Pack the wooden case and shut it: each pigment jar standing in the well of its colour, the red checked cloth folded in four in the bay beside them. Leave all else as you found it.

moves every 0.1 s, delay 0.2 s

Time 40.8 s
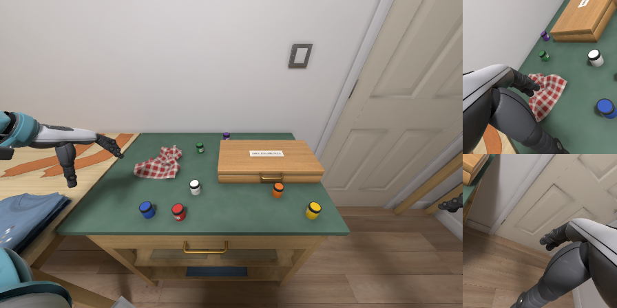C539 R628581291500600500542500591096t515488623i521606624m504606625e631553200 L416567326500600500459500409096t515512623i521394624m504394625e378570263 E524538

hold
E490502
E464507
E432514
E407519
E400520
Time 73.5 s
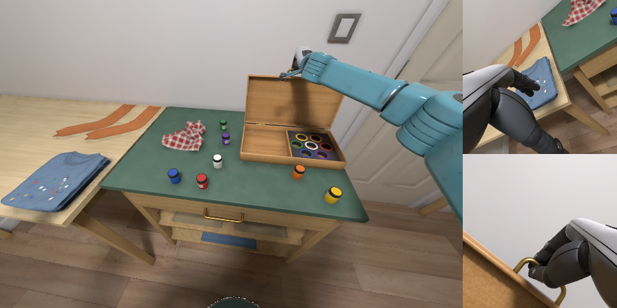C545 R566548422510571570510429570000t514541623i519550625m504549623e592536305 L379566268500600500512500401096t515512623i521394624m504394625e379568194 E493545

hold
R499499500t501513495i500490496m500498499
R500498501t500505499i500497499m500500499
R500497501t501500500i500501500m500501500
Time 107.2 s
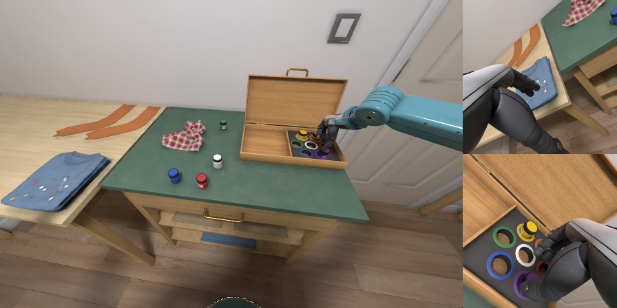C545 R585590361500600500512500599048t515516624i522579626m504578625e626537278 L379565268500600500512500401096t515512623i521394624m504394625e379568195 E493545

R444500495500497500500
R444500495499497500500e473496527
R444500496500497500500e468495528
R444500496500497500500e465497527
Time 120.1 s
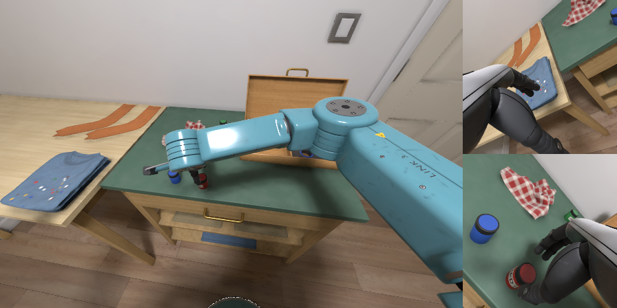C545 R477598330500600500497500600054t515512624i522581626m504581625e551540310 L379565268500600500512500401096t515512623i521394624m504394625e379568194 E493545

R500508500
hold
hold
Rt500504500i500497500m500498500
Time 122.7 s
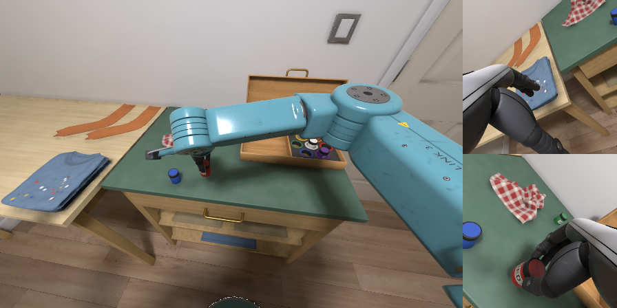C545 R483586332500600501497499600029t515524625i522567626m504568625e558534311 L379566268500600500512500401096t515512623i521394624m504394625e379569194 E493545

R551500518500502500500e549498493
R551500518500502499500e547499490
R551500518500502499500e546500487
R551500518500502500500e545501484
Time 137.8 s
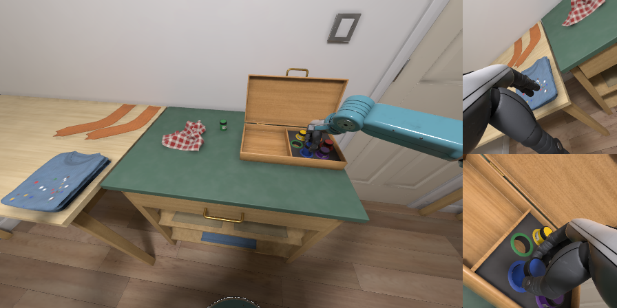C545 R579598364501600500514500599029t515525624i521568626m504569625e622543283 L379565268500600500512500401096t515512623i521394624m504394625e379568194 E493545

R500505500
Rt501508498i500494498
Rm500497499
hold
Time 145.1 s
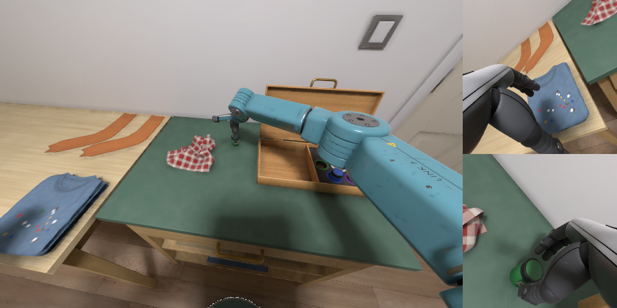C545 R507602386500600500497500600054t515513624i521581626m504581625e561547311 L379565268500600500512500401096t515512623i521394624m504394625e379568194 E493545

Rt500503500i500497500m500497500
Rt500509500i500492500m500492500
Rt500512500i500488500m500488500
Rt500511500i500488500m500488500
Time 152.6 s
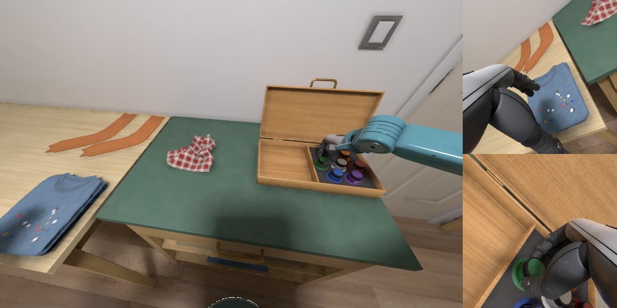C545 R587601348500600500515500599029t516524624i522568626m504568625e631542268 L379565268500600500512500401096t515512623i521394624m504394625e379568194 E493545

Rt500499500i500503500m500503500
Rt500498500i500503500m500503500
R500501500t500494500i500507500m500507500
hold
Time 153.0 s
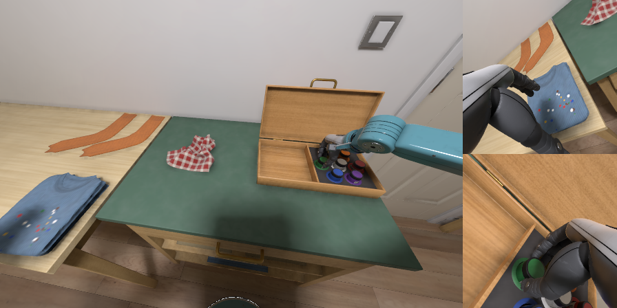C545 R587601348500600500515500599033t515521624i522570626m504570625e631542268 L379565268500600500512500401096t515512623i521394624m504394625e379568194 E493545

Rt500498500
Ri499501499
hold
hold
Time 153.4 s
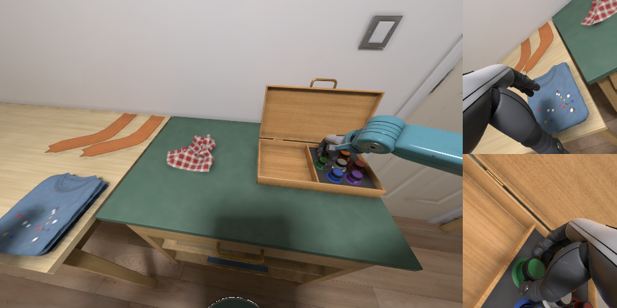C545 R587601348500600500515500599045t515517624i522577626m504576625e631542268 L379565268500600500512500401096t515512623i521394624m504394625e379568194 E493545

hold
R501490500
R501480500
R500470500
R499463500
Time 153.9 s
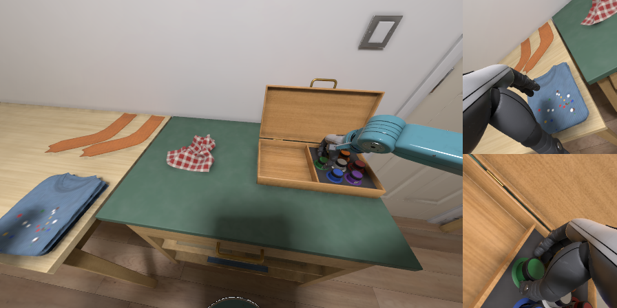C545 R587600348500600500515500599044t515517624i521577625m504576625e631542268 L379565268500600500512500401096t515512623i521394624m504394625e379568194 E493545

R499459500
R500458500
R500459500
R500461500
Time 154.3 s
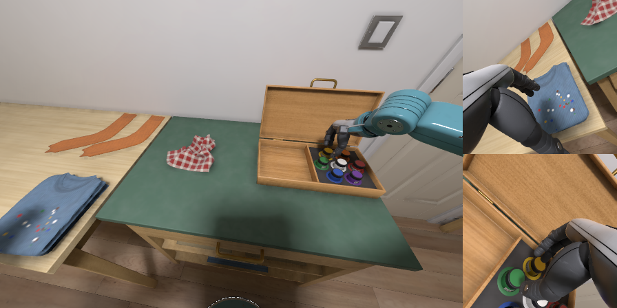C545 R587585348500600500515500599044t515517624i521577625m504576625e631539267 L379565268500600500512500401096t515512623i521394624m504394625e379568194 E493545

R500468500
R500476500
R500486500e499493502
hold
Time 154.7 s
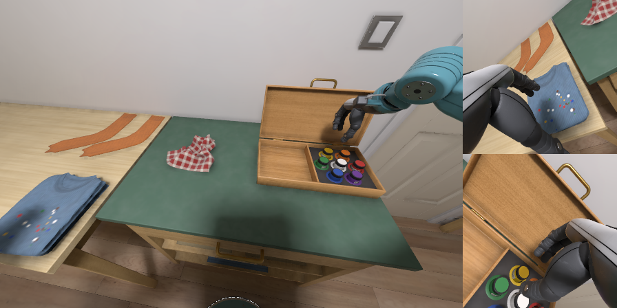C545 R588569348500600500515500599044t515517624i521577625m504577625e631536269 L379565268500600500512500401096t515512623i521394624m504394625e379568194 E493545

hold
hold
hold
hold
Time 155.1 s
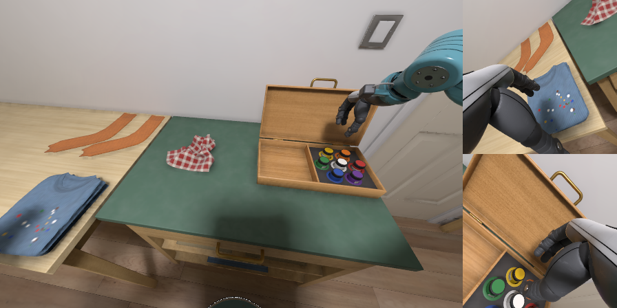C545 R588565348500600500515500599044t515517624i521577625m504577625e630534269 L379565268500600500512500401096t515512623i521394624m504394625e379568194 E493545

B500504496
B500515486
B502530471
B504543458
B505551451
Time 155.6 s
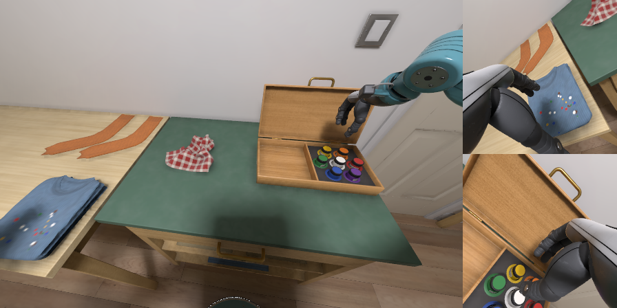C545 R587565348499600500515500599044t515517624i521577625m504577625e630534271 L379565268500600500512500401096t515512623i521394624m504394625e380568193 E493545

B505553449
B505551451
B504543458
B503531469
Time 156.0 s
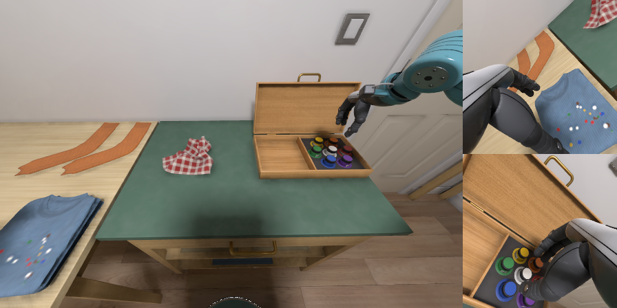C545 R588565348500600500515500599044t515517624i521577625m504576625e632534272 L379565268500600500512500401096t515512623i521394624m504394625e382568192 E493545

B502515484
hold
hold
hold
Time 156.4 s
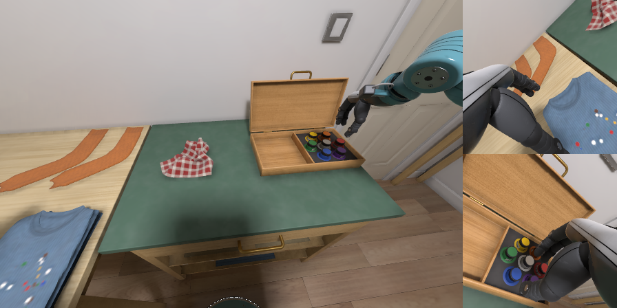C545 R588565348500600500515500599044t515517624i521577625m504576625e631534269 L379565268500600500512500401096t515512623i521394624m504394625e379568194 E493545

hold
hold
hold
hold
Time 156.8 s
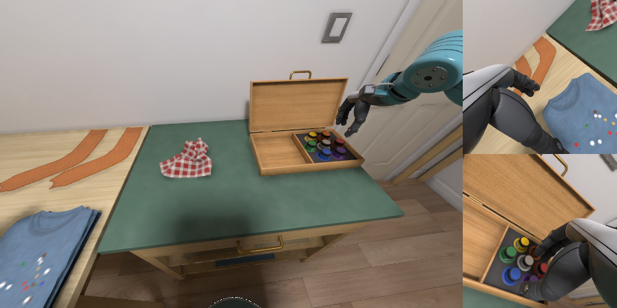C545 R588565348500600500515500599044t515517624i521577625m504577625e630534269 L379565268500600500512500401096t515512623i521394624m504394625e379568194 E493545

L500500501
L500500503501499498500
L501501506502499496500e500504504
L501501509503499494500e500507508
L502501512503498493500e500508510
L503501515504497491500e500508511
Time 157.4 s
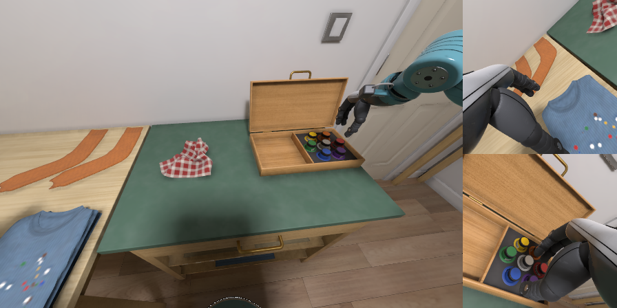C545 R588565348500600500515500599044t515517624i521577625m504577625e630534269 L379565269503600501513501401096t515512623i521394624m504394625e379569195 E493545

L504501519505497490500e500509513
L504501522505497488500e500510517
L505500526505497487500e500510520
L507499528505497486500e500510522
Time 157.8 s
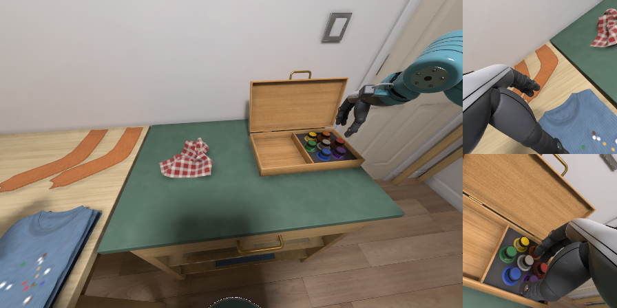C545 R588565348500600500515500599044t515517624i521577625m504576625e630534269 L381566276515599507517505401096t515512623i521394624m504394625e379572200 E493545

L509497531506497485500e500510524
L510496534505497484500e500510527
L512494537505497483500e501508530
L514491539504498483500e501505532
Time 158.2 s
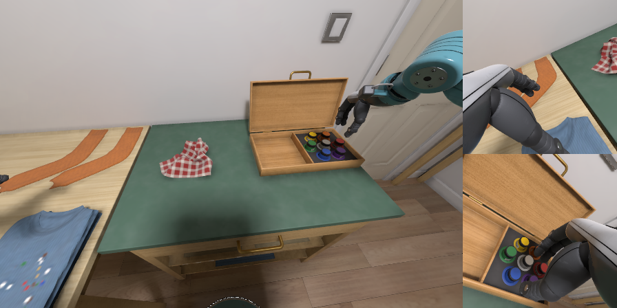C545 R588565348500600500515500599044t515517624i521577625m504576625e630534269 L385565288535592515522508403096t515512623i521394624m504394625e379576210 E493545

L516490540503499484500e501503534
L520493541503504488500e502502536
L527500539503512495500e504501536
L533505536504518501500e506500536
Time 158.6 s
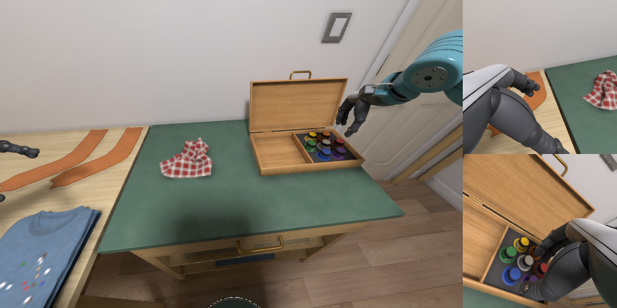C545 R588565348500600500515500599044t515517624i521577625m504576625e630534269 L391561305556580521526506404096t515512623i521394624m504394625e378578223 E493545

L536507534505520505500e507498536
L537506533505521506500e507495536
L537505531505521507500e507491535
L538504528505520509500e507488534
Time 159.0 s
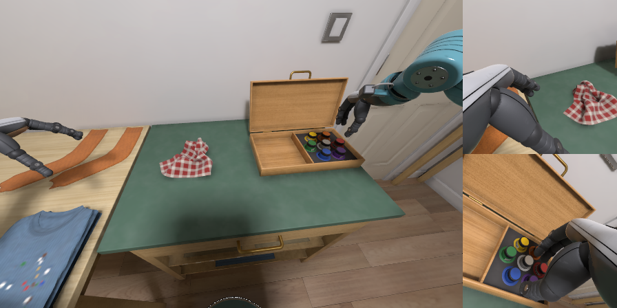C545 R588565348500600500515500599044t515517624i521577625m504576625e630534269 L405562320561579510504510401096t515512623i521394624m504394625e380577239 E493545

L537503526506519510500e507485532
L535502525506518511500e507482530
L531502522506517512500e507480528
L528502520505516512500e507479526
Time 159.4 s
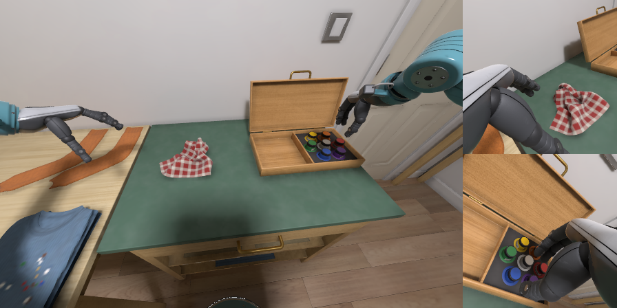C545 R588565348500600500515500599044t515517624i521577625m504577625e630534269 L420564332552585499473515405096t515512623i521394624m504394625e383571254 E493545

L524502518505515512500e507478523
L520501516505514512500e507477520
L516501514505512512500e506477517
L512501513505510512500e505478515
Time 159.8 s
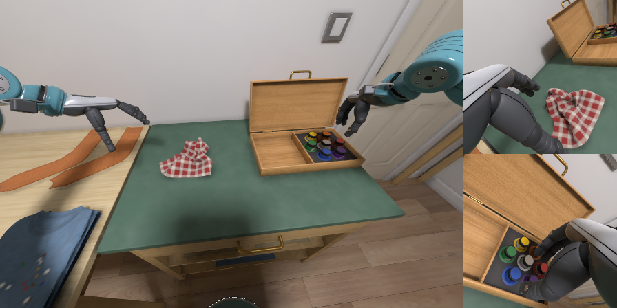C545 R588565348500600500515500599044t515517624i521577625m504577625e630534269 L432565341535593494448514415096t515512623i521394624m504394625e387562266 E493545

L509500512504509512500e505480512
L506499510503508511500e505481510
L503499509503506510500e504483508
L501499507503505508500e503485506
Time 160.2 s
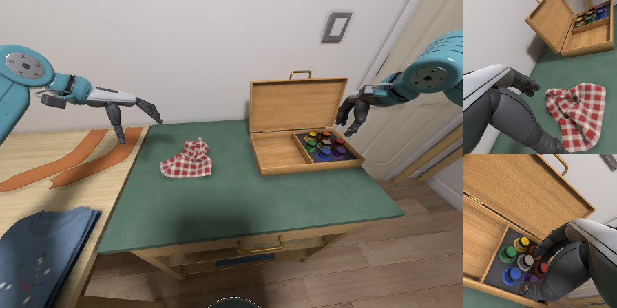C545 R588565348500600500515500599044t515517624i521577625m504576625e630534269 L437566347517598496433508426096t515512623i521394624m504394625e389553273 E493545

L500499506502504507500e503488504
L500499505502503505500e502490503
L499500503501502504500e501493502
L499500502501501502500
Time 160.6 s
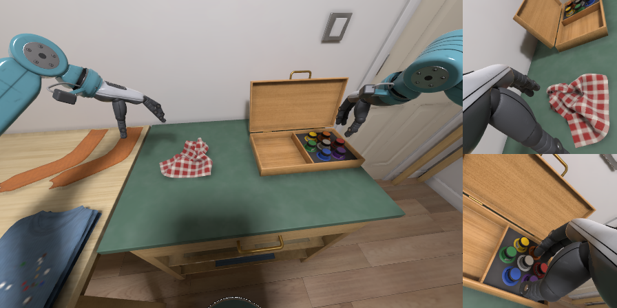C545 R588565348500600500515500599044t515517624i521577625m504577625e630534269 L437565350504600499427502432096t515512623i521394624m504394625e391546276 E493545

L500499501
hold
hold
hold
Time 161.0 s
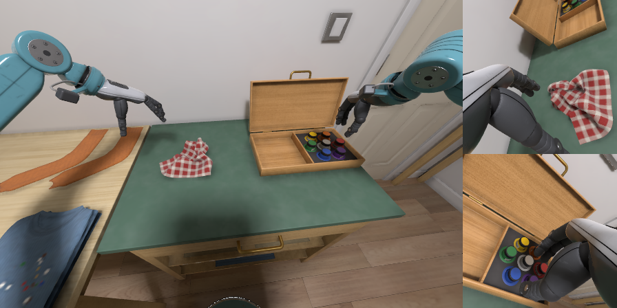C545 R588565348500600500515500599044t515517624i521577625m504577625e630534269 L437565351500600500425500433096t515512623i521394624m504394625e391544277 E493545

R500502500e499504502 L500502500
R500509501e499517504 L500510501e503518505
R500519502499500500500e499530507 L500519502499500500500e505534509
R500526502e500537507 L500526502e504541510
R499527501e500538506 L500528501e502541509
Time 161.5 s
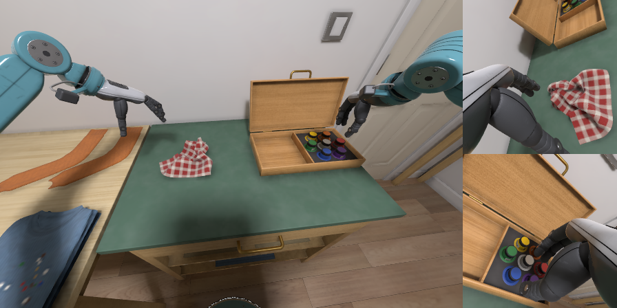C545 R588565348500600500515500599044t515517624i521577625m504577625e630536269 L437565351500600500425501433096t515512623i521394624m504394625e392546277 E493545

R500526499e501536505 L500526499e502539507
R500522499e501532504 L500522499e501534507
R500516499e500529505 L500516499e501530508
R500508499501500500500e499525506 L500508499e502523508
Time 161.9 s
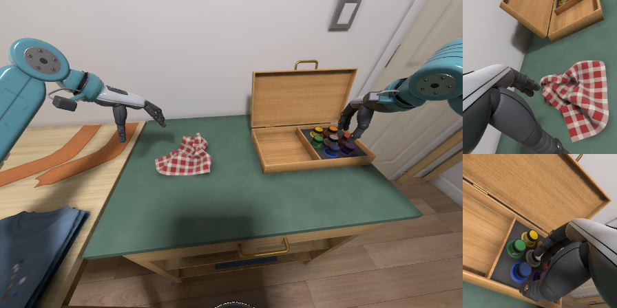C545 R588567343500600499515501599044t515517624i521577625m504576625e631542267 L437567346501600499426500433096t515512623i521394624m504394625e394554275 E493545

R500502499e499515504 L500501499501500500500e502511505
L500498499e501502501
R500499499
hold
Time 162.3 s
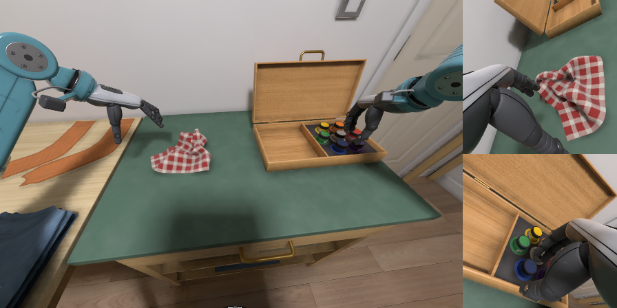C545 R589564339500600500515500599044t515517624i521577625m504576625e631544265 L438564342501600500426500433096t515512623i521394624m504394625e395556274 E493545

hold
L502505503500504500500t500495501i500505501m500506500
L504510505500509500500t500489501i500511501m500511500
L506517507500514500500t500489501i500512501m500512500
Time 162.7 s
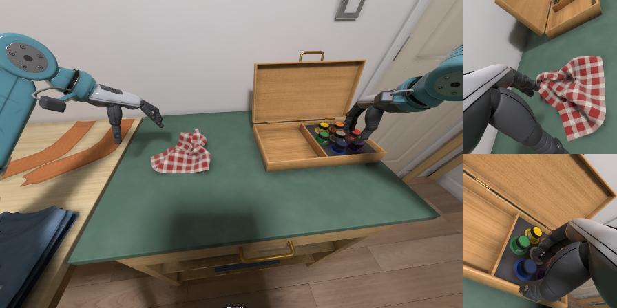C545 R589564339500600500515500599044t515517624i521577625m504577625e631545265 L438564342500600500426501433096t515512623i521394624m504394625e395556274 E493545

L507521508500516499500t500487500i500512500m500512500
L505525508500514499500t500488500i500511500m500512500
L504527506500510500500t500488500i500511500m500512500
L502526503500506500500t500488500i500511500m500512500
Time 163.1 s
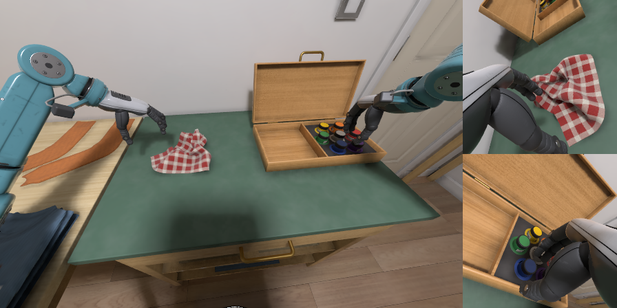C545 R589564339500600500515500599044t515517624i521577625m504576625e631545265 L440571345501600500415501448076t515499624i521408626m504407625e398558277 E493545

L501522501t500489500i500511500m500512500
L500513500t500497500i500502500m500501500
L500505500t501487498i500509499m500504499
Lt500499500i500503500m500503500
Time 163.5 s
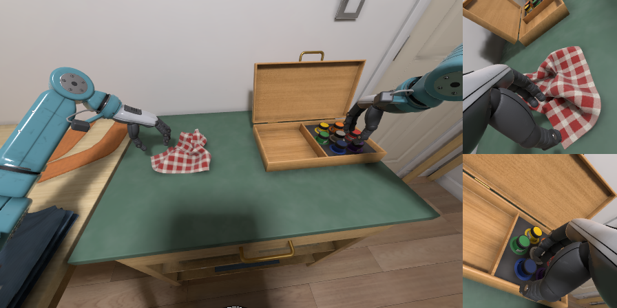C545 R589564339500600500515500599044t515517624i521577625m504577625e631545265 L441581347502600500410501457047t515484624i521423626m504423625e400562277 E493545

Lt500498500i500504500m500502500
Li500499500m500501500
Li500499500e493492499
Lm500501500e488484497
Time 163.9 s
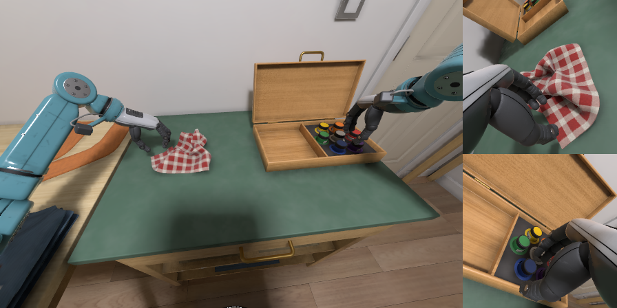C545 R589564339500600500515500599044t515517624i521577625m504577625e631545265 L441583347501600500410501457037t516479624i521428625m504426625e400563277 E493545

R500500500 Le487481497
Le488481497
Le489481497
Le491481497
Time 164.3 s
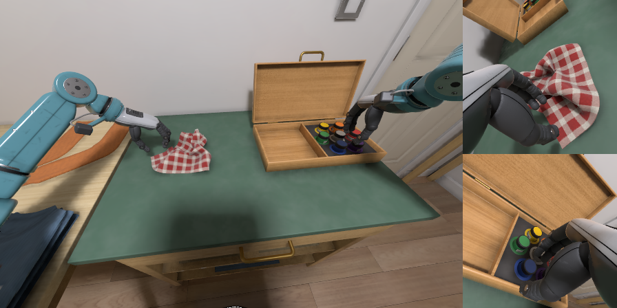C545 R589564339500600500515500599044t515517624i521577625m504577625e631545265 L441583347501600500410501457037t516479624i521427625m504426625e397557276 E493545

Le493481498
Le494482498
hold
hold
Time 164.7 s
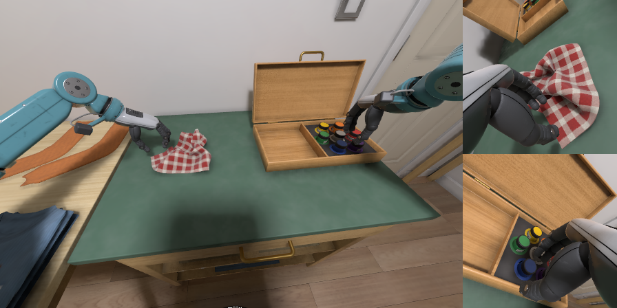C545 R589564339500600500515500599044t515517624i521577625m504576625e631545265 L441583347501600500410501457037t516479624i521427625m504427625e393549274 E493545

hold
L501505501
L501510501501501500500
L500517501
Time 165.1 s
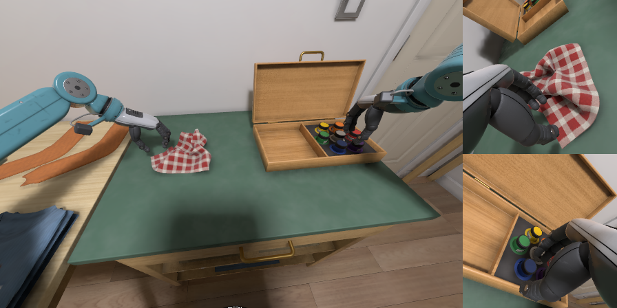C545 R589564339500600500515500599044t515517624i521577625m504577625e631545265 L441583347501600500410501457037t516479624i521427625m504427625e392547274 E493545

L499520501
L499519501
L500515501
L500508501
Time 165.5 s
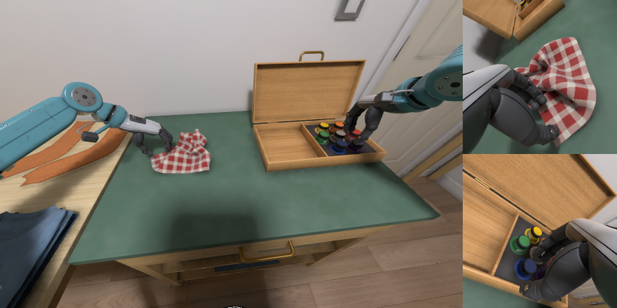C545 R589564339500600500515500599044t515517624i521577625m504577625e631545265 L441589347501600501409502458037t516479624i521427625m504427625e392550274 E493545

hold
L500500500
hold
hold
L500501500
L500502500
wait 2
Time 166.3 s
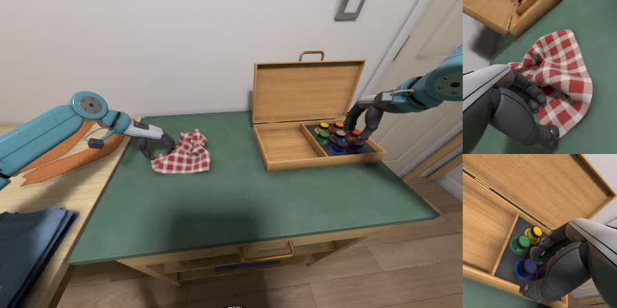C545 R589564339500600500515500599044t515517624i521577625m504576625e631545265 L441593347501600501409502458037t516479624i521427625m504427625e392552274 E493545

L497502498t499501500
L493502496
L489501494
L488501493
L487501492e490497490
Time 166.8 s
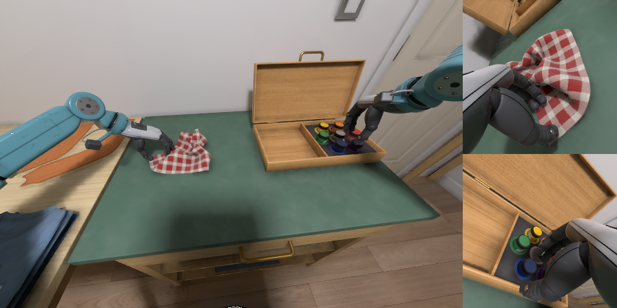C545 R589564339500600500515500599044t515517624i521577625m504576625e631545265 L439593346501600501409502458037t515479624i521427625m504427625e391552273 E493545

L487501492
L488501493t500502501
L491501495
L495502497
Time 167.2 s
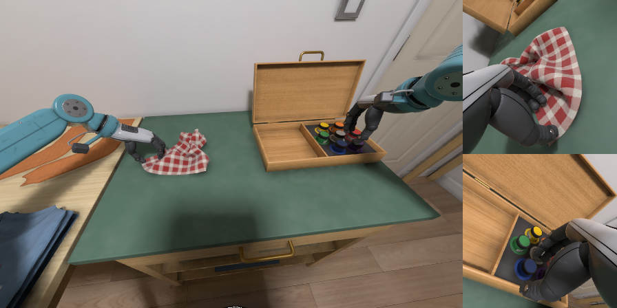C545 R589564339500600500515500599044t515517624i521577625m504577625e631545265 L434593343501600501409502458037t515479624i521427625m504427625e388551269 E493545

L498502499t501502500
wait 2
Lt501503500
hold
L500501500
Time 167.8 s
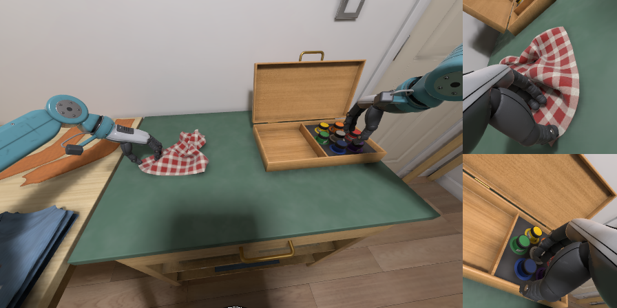C545 R589564339500600500515500599044t515517624i521577625m504577625e631545265 L432593342501600501409501458038t515480624i521427625m504427625e386551267 E493545

Lt500499500i500503500m500502500
Lt500496500i500505500m500505500
Li500505500
Lt500496500i500505500m500505500
Lt500496500i500505500m500505500
Lt500496500i500505500m500505500
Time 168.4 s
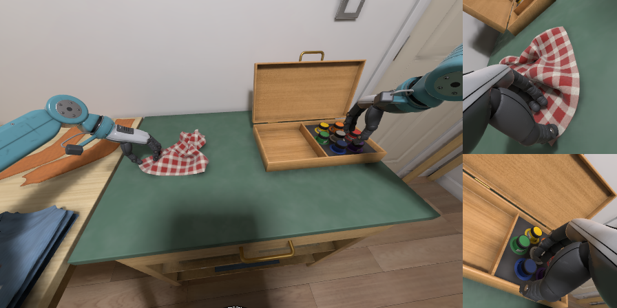C545 R589564339500600500515500599044t515517624i521577625m504576625e631545265 L432593342501600501409501458031t515477624i521432625m504431625e386551267 E493545

Lt500496500i500506500m500505500
Lt500496500i500506500m500505500
Lt500495500i500506500m500505500
Lt500495500i500506500m500505500
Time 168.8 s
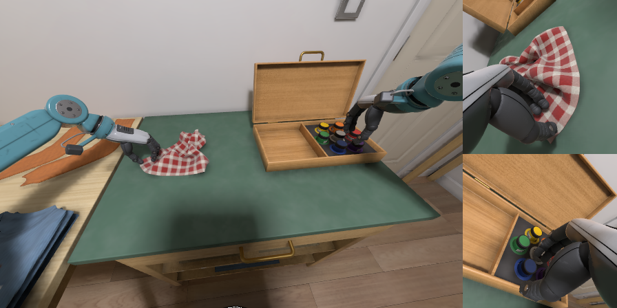C545 R589564339500600500515500599044t515517624i521577625m504576625e631545265 L432593342501600501409501458021t515474624i521438626m504437625e386551267 E493545

Lt500495500i500506500m500505500
Lt500495500i500506500m500505500
Lt500495500i500507499m500505500
Lt500495500i500507499m500505500
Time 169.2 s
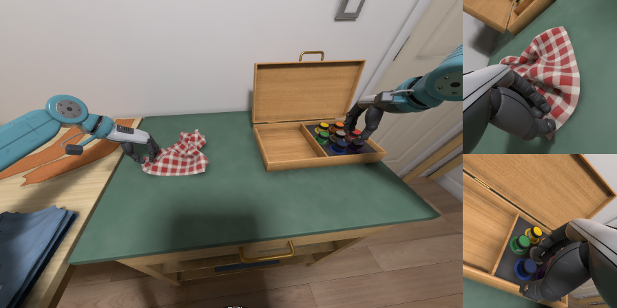C545 R589564339500600500515500599044t515517624i521577625m504577625e631545265 L432593342501600501409501458009t515469624i521445626m504443625e386551267 E493545

Lt500495500m500505500
Lt500494500m500505500
Lt500497499m500501499
Lt501492497i499505498m500503498
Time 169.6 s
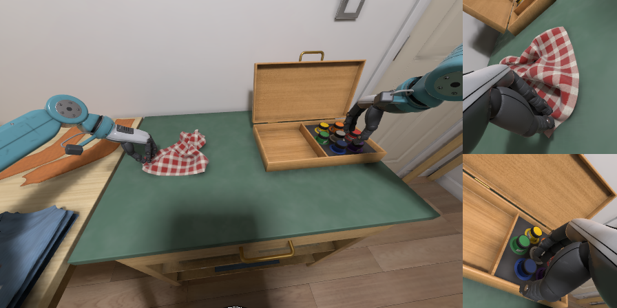C545 R589564339500600500515500599044t515517624i521577625m504576625e631545265 L432593342501600501409502458001t515466625i521451625m504449626e386551267 E493545

Lt501489497i499507497m500504498
hold
hold
hold
L500501500t501487497i499506498
